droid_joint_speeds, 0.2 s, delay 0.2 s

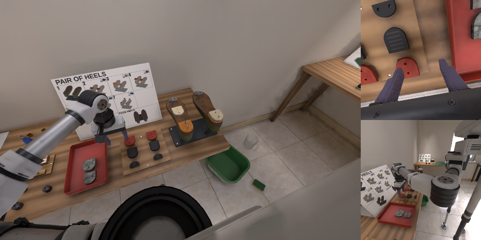R joints -75 89 89 119 91 92 136, 652 114 79, -1 0 -100, 0 100 0, 64. Torso joints 602. Base. Camera 242 -27 609, 60 -23 -76, -35 -94 0

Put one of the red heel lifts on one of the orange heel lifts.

[0.13, -0.04, 0.07, -0.03, 0.06, -0.04, -0.10, 0.42, 0.000, 0.000, 0.000, 0.00]
